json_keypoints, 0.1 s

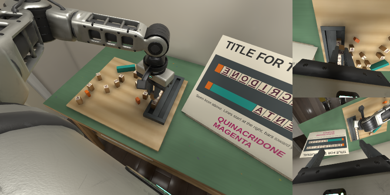R 402 28 463, 0 0 -100, 0 100 0, 110. L 385 181 98, 1 0 -100, 12 99 0, 17. Base. Head 32 53. Camera 103 39 495, 51 31 -80, 52 -85 0
{"right": {"points": [402.4, 27.8, 582.8, 402.3, -37.1, 462.7, 402.3, 92.9, 462.9]}, "left": {"points": [383.6, 180.5, 218.0, 387.2, 199.3, 98.1, 382.5, 162.5, 97.9]}, "base": [0.0, 0.0, 0.000], "head": [0.550, 0.932]}

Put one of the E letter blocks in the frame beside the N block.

{"right": {"points": [402.5, 27.7, 582.9, 402.5, -37.2, 462.9, 402.5, 92.8, 462.9]}, "left": {"points": [356.4, 170.6, 212.0, 355.7, 185.6, 92.0, 357.7, 155.7, 92.0]}, "head": [0.550, 0.930]}
